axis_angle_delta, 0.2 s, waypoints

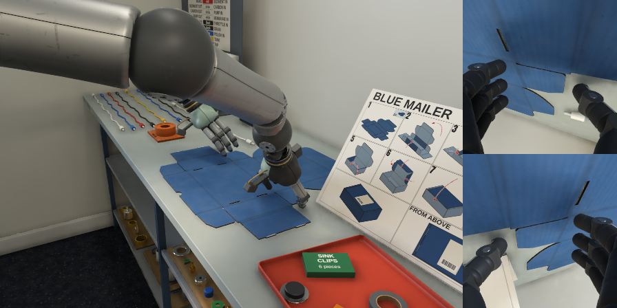R 748 -131 832, 46 34 -82, -19 94 29, 75, tips 0 -47 145, 23 45 146, 0 45 146, -23 45 146. L 738 192 837, 47 -33 -82, 15 94 -29, 75, tips 0 47 145, 23 -45 147, 0 -45 147, -23 -45 147. Base. Camera 254 -783 1265, 43 82 -39, 89 -46 0

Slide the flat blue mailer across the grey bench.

right position: -0.3 0.0 -0.7; rotation: -0.01 -0.99 0.14 0.4; gripper: 7.5; thumb: 0.0 0.0 0.0; index: 0.0 0.0 0.0; middle: 0.0 0.0 0.0; ring: 0.0 0.0 0.0
left position: -0.3 0.0 -0.6; rotation: 0.01 -0.98 0.21 0.1; gripper: 7.5; thumb: 0.0 0.0 0.0; index: 0.0 0.0 0.0; middle: 0.0 0.0 0.0; ring: 0.0 0.0 0.0
base: 0.0 0.0 0.0
